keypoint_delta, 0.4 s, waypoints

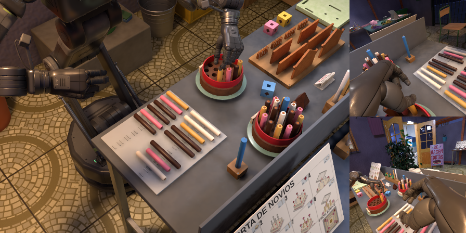R -215 776 748, 47 61 64, 88 -28 -37, 24, tips 15 27 124, 23 66 126, 7 66 125, -10 40 66, -21 39 60. L 150 958 977, -31 91 -27, -34 16 93, 11, tips 15 -28 124, 15 -66 125, 7 -44 72, -10 -41 63, -21 -39 58. Base. Camera 1932, 0 79 62, 100 0 0

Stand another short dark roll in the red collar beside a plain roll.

R500500500500500500500500500t500500500i500500500m500499500l500500500 L374503466585516500564512506t500500500i500501500m499500502r500500502l500500502 B500500500
